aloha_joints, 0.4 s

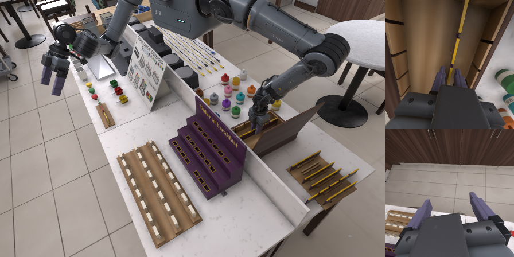R joints 30 20 -37 117 57 -101 -16, 571 -180 406, 65 0 -76, 0 -100 0, 94. L joints -21 79 -87 117 22 -35 59, -54 378 44, 0 -1 -100, -29 -96 1, 24. Torso joints 675. Base. Camera 690 740 922, -45 -51 -73, -69 72 -6
[-0.367, 1.378, -1.512, 2.041, 0.382, -0.618, 1.035, 0.25, 0.520, 0.348, -0.649, 2.034, 0.998, -1.759, -0.279, 1.00, 0.675, 0.000, 0.000, 0.000]

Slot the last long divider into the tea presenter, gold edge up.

[-0.390, 1.429, -1.525, 2.102, 0.427, -0.620, 1.010, 0.25, 0.520, 0.348, -0.649, 2.034, 0.998, -1.759, -0.279, 1.00, 0.675, 0.000, 0.000, 0.000]
